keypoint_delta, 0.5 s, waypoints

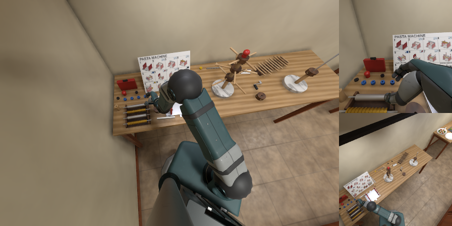R -170 737 455, -68 72 11, 13 -3 99, 45, tips 15 17 124, 24 77 126, 6 77 125. Base. Camera 1737, 0 90 43, 100 0 0

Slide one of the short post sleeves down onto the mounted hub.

R312578511508495457482499467t500500500m500501500 B500500500
